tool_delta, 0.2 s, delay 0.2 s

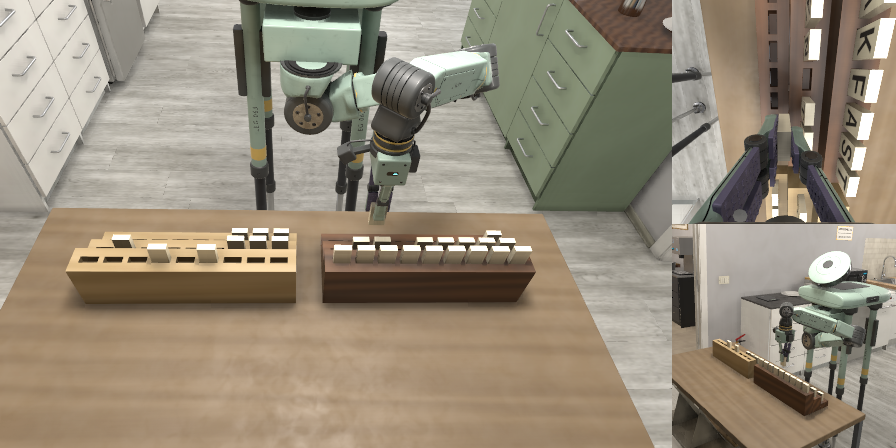R 118 591 580, 0 100 0, 4 0 -100, 11. Base. Camera 742, 5 74 67, 100 -7 0

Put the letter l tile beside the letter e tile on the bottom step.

R605491509500501500489 B500500500
